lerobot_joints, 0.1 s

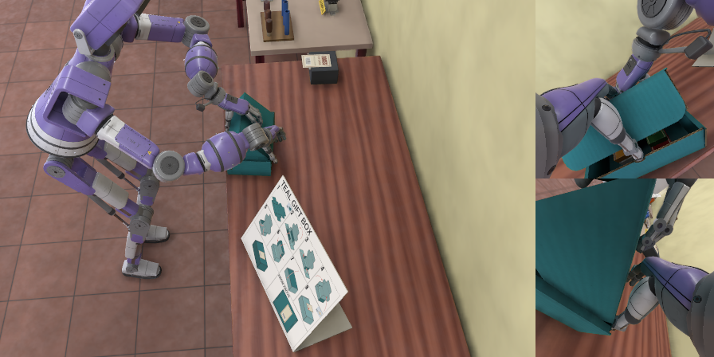R joints 82 24 -55 67 79 -56 -70, 639 -59 850, 38 1 -93, 5 100 3, 80, tips 15 -1 124, 20 94 125, 4 94 125, -13 95 122. L joints 92 28 -84 114 21 -82 86, 523 -11 910, 19 -11 -98, -98 2 -19, 96, tips 15 12 123, 21 -102 125, 4 -103 125, -12 -103 121. Torso joints 427. Base. Camera 692 -1403 2399, -4 62 -79, 100 4 -2
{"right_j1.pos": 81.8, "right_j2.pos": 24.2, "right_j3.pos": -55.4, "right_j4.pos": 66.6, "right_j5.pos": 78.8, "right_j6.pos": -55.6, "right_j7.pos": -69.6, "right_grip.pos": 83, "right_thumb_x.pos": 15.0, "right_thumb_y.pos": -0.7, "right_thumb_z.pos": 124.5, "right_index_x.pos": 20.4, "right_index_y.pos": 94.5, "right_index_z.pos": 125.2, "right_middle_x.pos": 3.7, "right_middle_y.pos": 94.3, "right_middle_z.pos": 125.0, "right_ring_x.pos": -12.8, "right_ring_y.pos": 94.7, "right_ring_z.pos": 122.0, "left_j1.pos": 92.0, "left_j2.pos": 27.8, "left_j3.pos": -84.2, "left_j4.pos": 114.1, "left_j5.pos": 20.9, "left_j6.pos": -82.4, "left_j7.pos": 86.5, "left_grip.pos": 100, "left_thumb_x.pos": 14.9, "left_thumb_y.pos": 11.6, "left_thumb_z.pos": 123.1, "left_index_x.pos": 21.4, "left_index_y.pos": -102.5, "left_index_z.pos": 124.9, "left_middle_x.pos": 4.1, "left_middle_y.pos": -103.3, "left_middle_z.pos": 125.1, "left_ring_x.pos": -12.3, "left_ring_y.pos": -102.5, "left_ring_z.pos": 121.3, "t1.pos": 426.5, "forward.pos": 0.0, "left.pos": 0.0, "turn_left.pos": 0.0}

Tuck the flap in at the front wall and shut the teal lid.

{"right_j1.pos": 81.8, "right_j2.pos": 24.1, "right_j3.pos": -55.3, "right_j4.pos": 66.4, "right_j5.pos": 78.9, "right_j6.pos": -55.7, "right_j7.pos": -69.9, "right_grip.pos": 83, "right_thumb_x.pos": 15.0, "right_thumb_y.pos": -0.6, "right_thumb_z.pos": 124.5, "right_index_x.pos": 21.3, "right_index_y.pos": 94.1, "right_index_z.pos": 126.0, "right_middle_x.pos": 3.7, "right_middle_y.pos": 94.4, "right_middle_z.pos": 125.0, "right_ring_x.pos": -12.8, "right_ring_y.pos": 94.9, "right_ring_z.pos": 122.0, "left_j1.pos": 91.9, "left_j2.pos": 27.7, "left_j3.pos": -84.0, "left_j4.pos": 113.3, "left_j5.pos": 22.1, "left_j6.pos": -81.9, "left_j7.pos": 86.1, "left_grip.pos": 87, "left_thumb_x.pos": 14.9, "left_thumb_y.pos": 3.6, "left_thumb_z.pos": 125.1, "left_index_x.pos": 21.4, "left_index_y.pos": -98.5, "left_index_z.pos": 125.9, "left_middle_x.pos": 4.1, "left_middle_y.pos": -101.3, "left_middle_z.pos": 125.1, "left_ring_x.pos": -12.3, "left_ring_y.pos": -101.2, "left_ring_z.pos": 121.8, "t1.pos": 426.3, "forward.pos": 0.0, "left.pos": 0.0, "turn_left.pos": 0.0}
